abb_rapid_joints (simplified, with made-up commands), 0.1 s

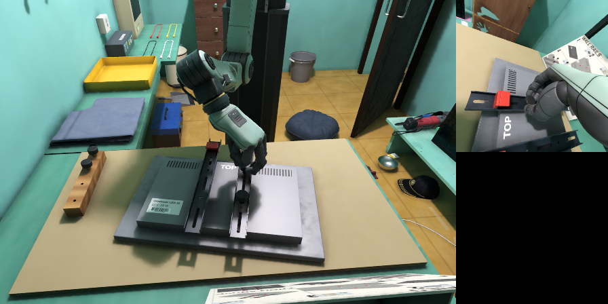R joints 7 15 102 36 -103 -61, 569 69 108, 0 0 -100, 39 92 0, 19, tips 19 37 149, 31 75 150, 8 75 150, -14 52 68. Torso joints 684. Base. Camera 1128 142 595, -76 -16 -62, -20 98 -1
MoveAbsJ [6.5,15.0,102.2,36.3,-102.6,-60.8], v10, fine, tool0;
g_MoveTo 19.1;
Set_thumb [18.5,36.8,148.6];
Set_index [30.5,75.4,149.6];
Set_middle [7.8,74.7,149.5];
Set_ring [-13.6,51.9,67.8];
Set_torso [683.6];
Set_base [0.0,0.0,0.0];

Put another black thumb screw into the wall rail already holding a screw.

MoveAbsJ [5.5,11.4,107.4,31.5,-96.8,-49.1], v300, fine, tool0;
g_MoveTo 3.9;
Set_thumb [19.8,49.6,145.6];
Set_index [29.3,70.4,148.6];
Set_middle [7.8,70.6,148.5];
Set_ring [-13.6,52.0,67.7];
Set_base [0.1,0.0,0.0];
